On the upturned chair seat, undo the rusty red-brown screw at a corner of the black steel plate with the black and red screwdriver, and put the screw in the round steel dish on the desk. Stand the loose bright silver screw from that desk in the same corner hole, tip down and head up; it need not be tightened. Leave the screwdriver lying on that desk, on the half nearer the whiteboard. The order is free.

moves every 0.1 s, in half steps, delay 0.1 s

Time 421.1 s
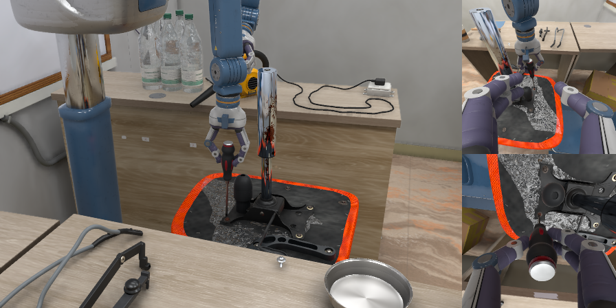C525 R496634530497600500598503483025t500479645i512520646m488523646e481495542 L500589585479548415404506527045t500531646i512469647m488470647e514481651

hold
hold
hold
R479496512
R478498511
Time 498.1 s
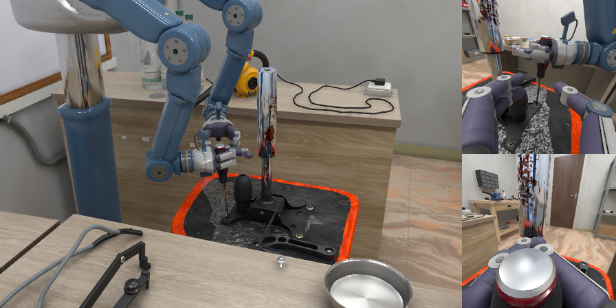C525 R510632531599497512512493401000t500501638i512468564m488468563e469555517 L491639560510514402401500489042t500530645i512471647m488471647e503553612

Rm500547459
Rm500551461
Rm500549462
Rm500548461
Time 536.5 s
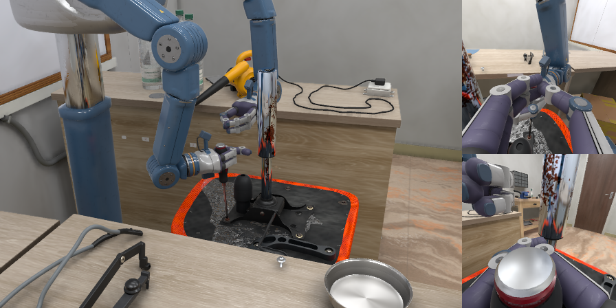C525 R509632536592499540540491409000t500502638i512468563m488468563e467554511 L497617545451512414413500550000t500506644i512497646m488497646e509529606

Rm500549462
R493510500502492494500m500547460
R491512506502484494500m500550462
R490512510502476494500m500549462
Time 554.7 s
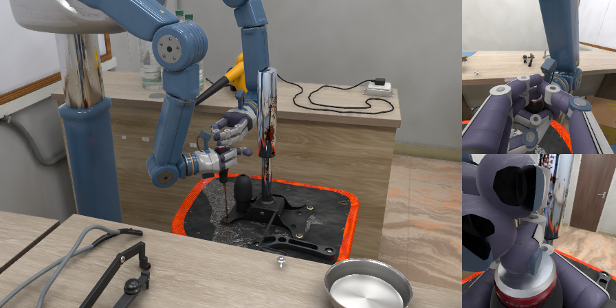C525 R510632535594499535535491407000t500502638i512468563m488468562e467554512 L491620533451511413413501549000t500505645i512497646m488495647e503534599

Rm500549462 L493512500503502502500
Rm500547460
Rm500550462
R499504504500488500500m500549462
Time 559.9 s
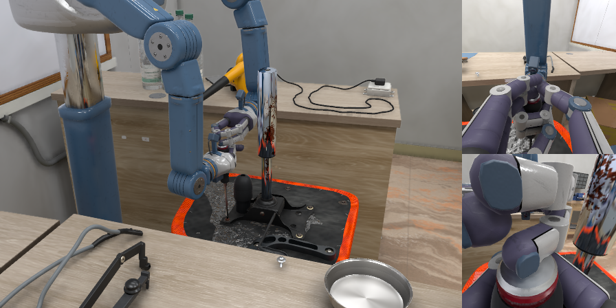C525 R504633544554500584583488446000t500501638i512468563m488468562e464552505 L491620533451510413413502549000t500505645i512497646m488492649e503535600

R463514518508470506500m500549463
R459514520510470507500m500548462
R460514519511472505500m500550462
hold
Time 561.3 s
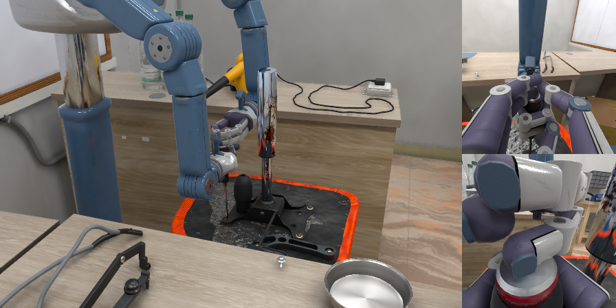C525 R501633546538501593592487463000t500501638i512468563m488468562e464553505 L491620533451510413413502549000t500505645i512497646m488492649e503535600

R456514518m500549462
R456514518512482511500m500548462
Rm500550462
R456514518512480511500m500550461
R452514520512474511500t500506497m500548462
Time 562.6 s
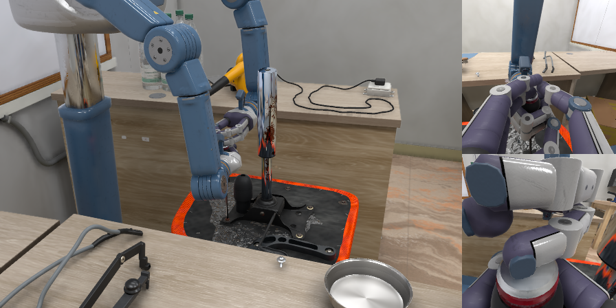C525 R499633547524502597596487477000t500502637i512468563m488468562e464554506 L491620533451510413413503549000t500505645i512497646m488489649e503535600

R436514526514472515500m500548460
R428514530513466516500m500546460
R421514533515462517500t500509497m500546459
R420512532515460517500m500548460
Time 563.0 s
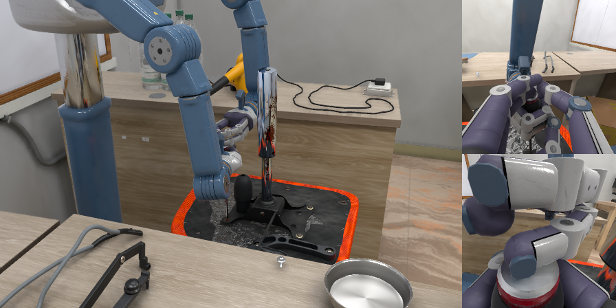C525 R498633548518503598598487483000t500502637i512468563m488468562e464555507 L491620533451510413413503549000t500505645i512497646m488490649e503535600

R423512530515466520500m500547459
Rt500507498m500546460
Rt500507497m500545458
Rm500548460
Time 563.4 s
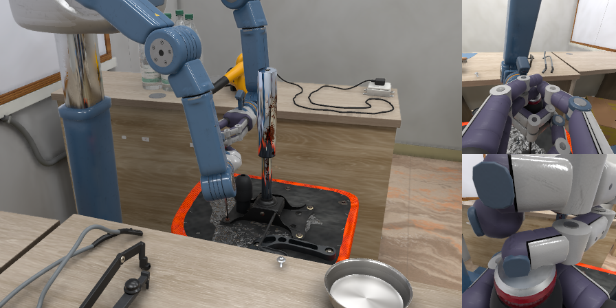C525 R494633549505503600599489495000t500501638i512468563m488468562e464556508 L491620533451510414413502550000t500505645i512497646m488496648e503535600

Rm500547461 L498518499
Rm500546460
Rm500549461
hold
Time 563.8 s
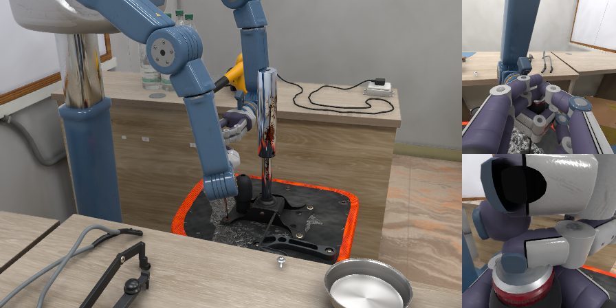C525 R492633550500504600599488500000t500502638i512468563m488468562e465556509 L490620533450510414413501550000t500506645i512497646m488499646e502535599

Rm500547461 L501516498
Rm500546459 Li500501500
Rm500549461 Lm500498500
Rm500548462
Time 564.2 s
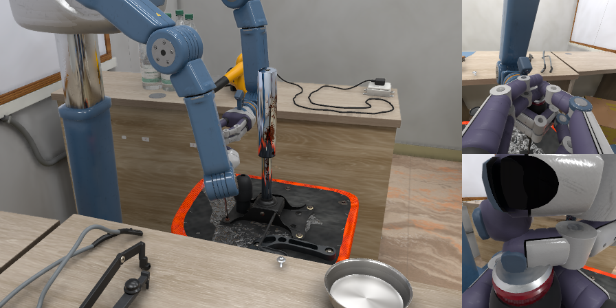C525 R492634550499504600599488501000t500502638i512468563m488468562e465556509 L490620533450511414413501550000t500507645i512497646m488500646e502535599

Rm500547461 Lt500499499m500498500
Rm500550462
Rm500549461
Rm500548462 Lt500498499
R469508513515506517500m500547460
R472508512m500550462
R473506511m500548462 Lm500497500
R477504508513506516500 Lt500498499
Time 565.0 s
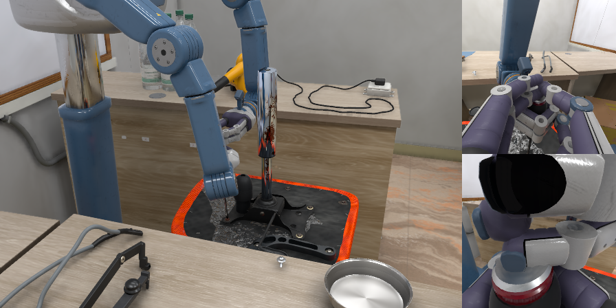C525 R492634550499504600599488501000t500502638i512468563m488468562e465556509 L490620533450511414413501550000t500507645i512498646m488500646e503535599

R479504510512506518500m500550462
Rt500507496 Lm500496501
Rm500548462 Lt500498499
Rm500547461 Lt500498499m500494501
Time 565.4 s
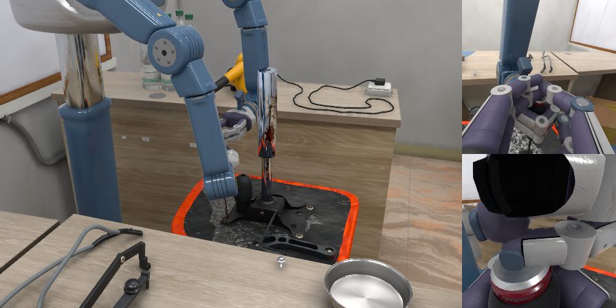C525 R491633550499503600600490501000t500502637i512468563m488468562e465556509 L490620533450511414414500550000t500508645i512498646m488502644e502534599

Rt500506498m500549462
Rt500506498m500549461 L502514497t500499499
Rt500507498m500547461 L502510497m500494502
Rt500507498 L504506498
Rm500549461 L504504498m500493502
Rt500507497
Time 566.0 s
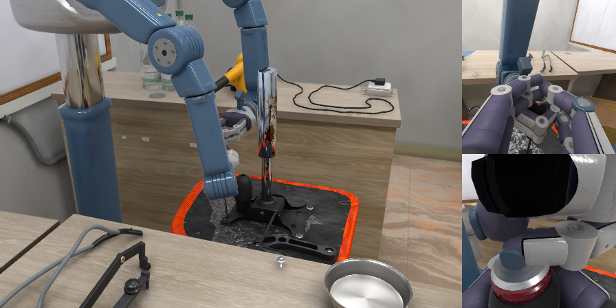C525 R491633550498503600599490502000t500502638i512468563m488468562e465555509 L490620533450511414413500550000t500508644i512498646m488502644e502534599

Rm500547462 L501504498
Rm500547461
Rm500550462
Rm500549461 Lt500499500
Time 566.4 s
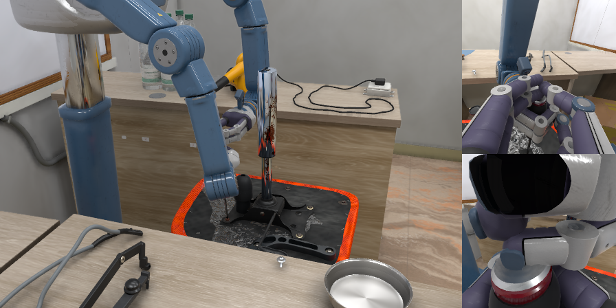C525 R492633550499503600600490501000t500502638i512468563m488468562e465555509 L490620533450512414414500550000t500508644i512498646m488501644e502533599

Rm500548462 L501502498
R487504505509510511500m500547461 L501500498
R492504502509514511500m500550462
R494504501509514511500m500549461
R494504501509514511500m500548462
Rt500507496m500547460 L497504501
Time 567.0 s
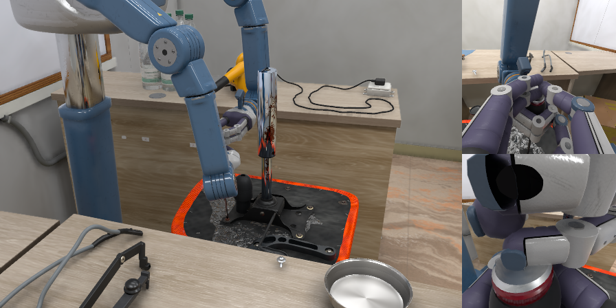C525 R494633549503503600599490497000t500502638i512468563m488468562e465555508 L491619533450512414413500550000t500508644i512498646m488497645e503533599

Rm500550462 Lt500499499i500502499m500500501
R482504505m500548462 Lt500490495i500509496m500508497
Lt500481489i500515492m500515492
R479504505508500510500t500506498m500550462 Lt500484491i500513493m500514493
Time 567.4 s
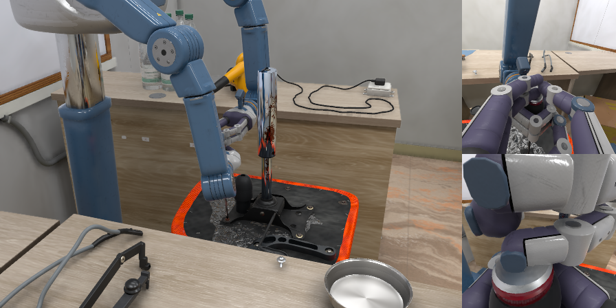C525 R494633549506503600599490494000t500502637i512468563m488468562e465555508 L491619533450512414413500550000t500507643i512499646m488496646e503533599

R477502506506490509500 L496504499t500492496i500507496m500508496
R472502505507480507500m500548462 Lt500500499i500502499m500503499
R468500504507474507500m500547460 Lt500505502i500498501m500499501
R464498509506476509500m500550462
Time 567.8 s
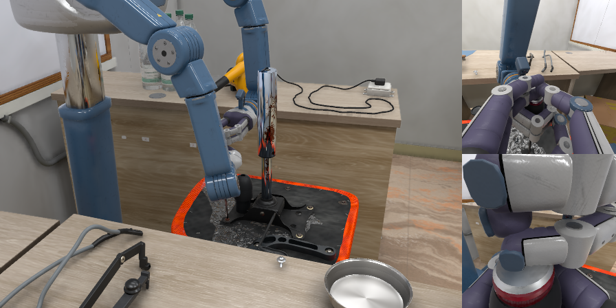C525 R494633548497504600599489504000t500502637i512468563m488468562e464558510 L491619533451512414413501550000t500505642i512499645m488494647e503533599

Rm500548462 Lm500504498
R468498512506492509500 Lt500501500m500505498
Rm500550462 Lt500499499i500501499m500505498
Lt500490495i500508496m500513495
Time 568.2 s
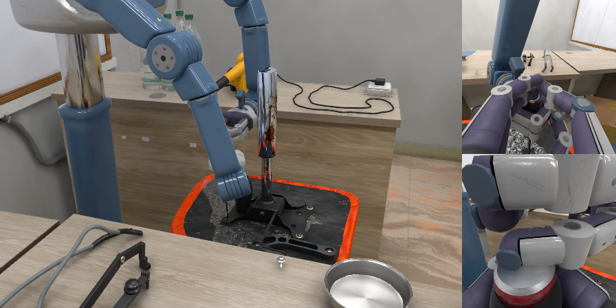C525 R492633548488503599599490512000t500502637i512468563m488468562e464559511 L491619533451512414413501550000t500508643i512498646m488493647e503533599

Rm500548462 L498498499500500500500t500482490i500514492m500519491
Rm500547460 L497498501t500485492i500512494m500517492
R473498511m500550462 L493500500t500494497i500507497m500510496
Rm500549463 L493494500t500501500i500502499m500503498
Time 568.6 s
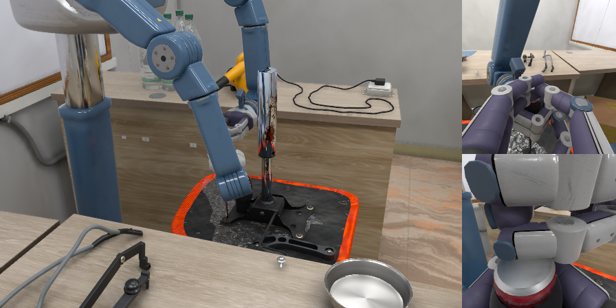C525 R492633548488504599599490513000t500502637i512468563m488468562e464559511 L491619533451512414413501550000t500503641i512499645m488498645e503533599

Rm500548462 L493488500t500506502i500498501m500499500
Rm500550463 L498484506502498501500
Rm500550462 L503482517501496503500
Rm500548462 L507484532501494503500t500504501i500496500m500498500
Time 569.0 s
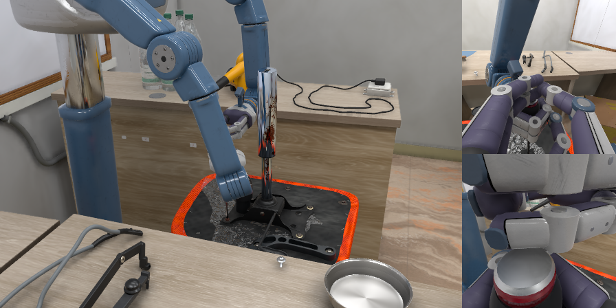C525 R492633548487503599599491513000t500502637i512468563m488468562e464559511 L491617534452513413413500549000t500507643i512498646m488497646e503530599

Rm500547460 L509490543500492500500t500510502i500490501m500491501
Rm500550462 L514496554500488500500t500513502i500485501m500486501
Rm500549463 L515500559500484500500t500506502i500491501m500491501
Rm500548462 L509508560502480501500t500513500i500484500m500484500
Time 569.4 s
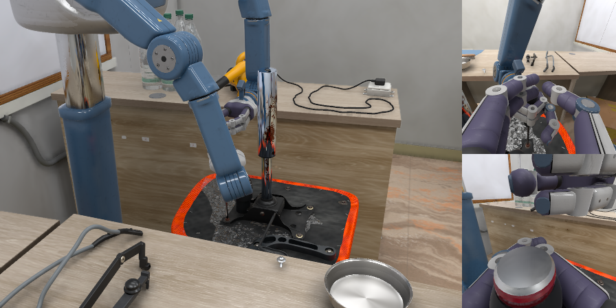C525 R492633548487503599599491513000t500502637i512468563m488468562e464559511 L494616543458513410409500542013t500518645i512487647m488488647e508527605

Rm500550463 L503514556502478501500t500513500i500485500m500484500
Rm500550462 L493524549502476501500m500487500
Rm500548463 L489532544501472498500
Rm500547460 L486538534501470498500
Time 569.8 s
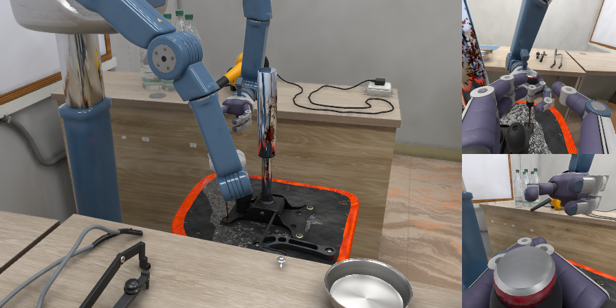C525 R492633549487503599599491513000t500502637i512468563m488468562e464559511 L495620555474514404403499526041t500530645i512473647m488472647e511531611

Rm500550462 L485542526502470501500
Rm500549463 L481550516502470501500
Rm500548462 L484556506500472500500t500499501
Rm500550463 L487554498500478500500
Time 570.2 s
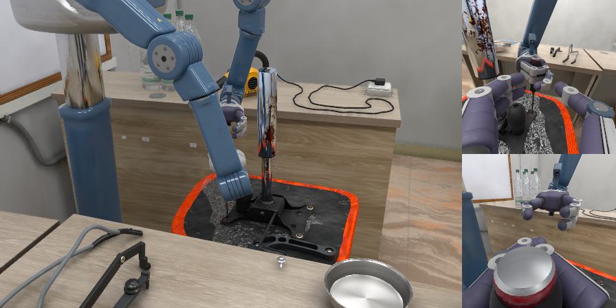C525 R492633549487504599599491513000t500502637i512468563m488468562e464559511 L493629560495514401400499505043t500531645i512471647m488471647e508543613

Rm500550462 L490550493500482500500
Rm500549463 L491538492501486498500
Rm500547460 L492526494503490499500
Rm500550462 L495512497502494501500
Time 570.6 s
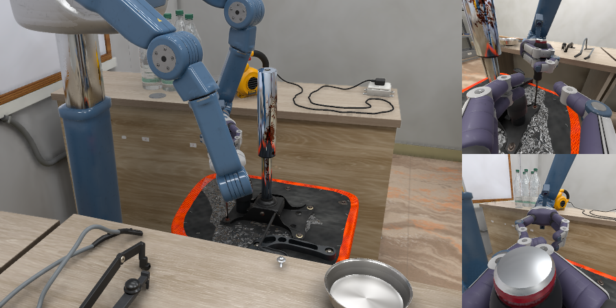C525 R492633548487504599599491513000t500502637i512468563m488468562e464559511 L491638558507514401400500493042t500530646i512471647m488471647e503552612

Rt500506498m500549463
Rm500548462
Rm500550463 L500500500
Rm500550462
Rm500549463
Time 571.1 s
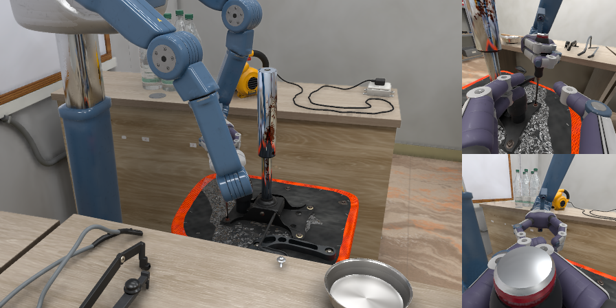C525 R492633548487504599599491513000t500501638i512468563m488468562e464559511 L491640558509515401400499491042t500530646i512471647m488471647e503553612

R472496509504500505500m500547460
R470496511m500550462
R473494511503500502500m500549463
Rm500548462
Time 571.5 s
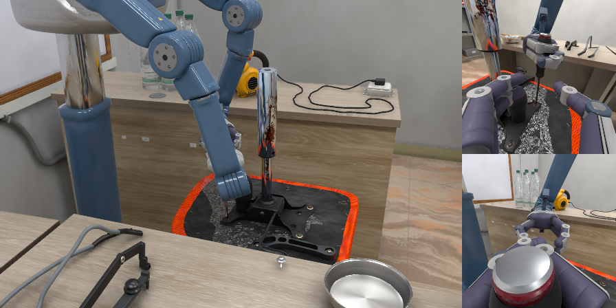C525 R491633549487504599599490513000t500501638i512468563m488468562e464558511 L491640558509515401400499491042t500530646i512471647m488471647e503553612

Rm500550463
Rm500550462
Rm500549463
R489494505501502506500m500547460
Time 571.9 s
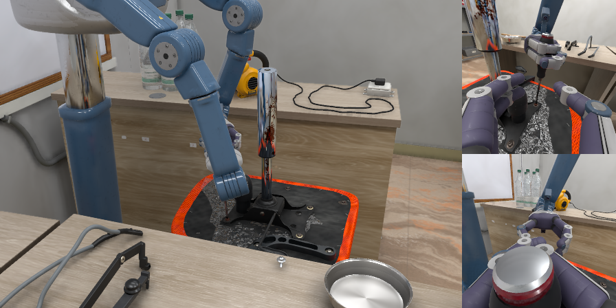C525 R490633549486503599598490514000t500501638i512468563m488468562e465557511 L491640558509515401400499491042t500530646i512471647m488471647e503553612

R497496505503514507500m500550463
R507496505504528505500m500549463
R513496502504536505500m500548462
R516496499504538505500m500550463
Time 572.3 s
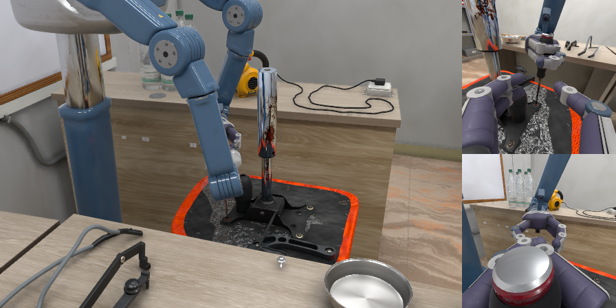C525 R492633550498502600599490503000t500501638i512468563m488468562e465556510 L491640558509515401400499491042t500530646i512471647m488471647e503553612

R516498494505538506500m500550462
R516498494505540506500m500549463
R515500493504540505500m500547460
R513500492505538503500m500550463
